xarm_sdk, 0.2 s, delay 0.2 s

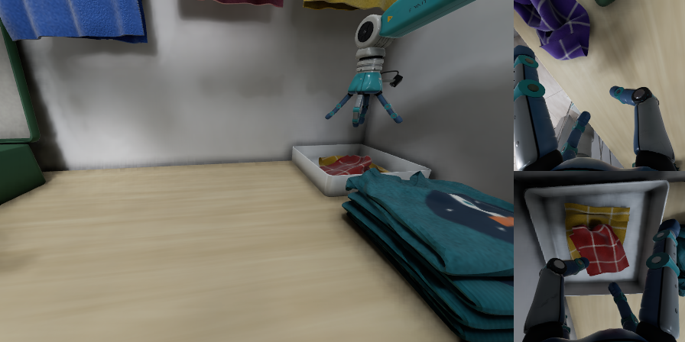R 537 -544 966, 0 -2 -100, -42 91 -2, 44, tips 0 -28 123, 93 0 111, 0 29 123, -92 0 112. L 443 291 971, 1 0 -100, 100 0 1, 44, tips 0 29 123, 96 0 108, 0 -28 123, -96 0 108. Base. Head -25 22. Camera 161 -39 1034, 84 -39 -38, -42 -91 0
right.set_servo_cartesian([537.1, -544.0, 966.4, -179.0, -0.6, -154.9])
right.set_gripper_position(294)
right.move_thumb(0.0, -28.4, 123.0)
right.move_index(93.5, 0.0, 111.0)
right.move_middle(0.0, 28.6, 123.3)
right.move_ring(-91.9, 0.0, 112.3)
left.set_servo_cartesian([443.0, 291.1, 970.6, 179.6, 0.0, 90.2])
left.set_gripper_position(294)
left.move_thumb(0.0, 28.7, 123.4)
left.move_index(96.5, 0.0, 108.1)
left.move_middle(0.0, -28.4, 123.1)
left.move_ring(-96.3, 0.0, 108.1)
base.move(0.0, 0.0, 0.0)
head.move(-25.0, 22.1)

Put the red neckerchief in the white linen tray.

right.set_servo_cartesian([536.0, -560.5, 941.7, -178.5, -0.6, -170.0])
right.set_gripper_position(297)
right.move_thumb(0.0, -27.7, 123.0)
right.move_index(96.2, 0.0, 108.6)
right.move_middle(0.0, 29.1, 123.3)
right.move_ring(-95.8, 0.0, 108.4)
left.set_servo_cartesian([443.1, 291.4, 970.8, 179.7, 0.0, 90.2])
left.set_gripper_position(297)
left.move_index(96.6, 0.0, 108.1)
left.move_middle(0.0, -28.7, 123.1)
left.move_ring(-95.8, 0.0, 108.6)
head.move(-24.8, 22.1)
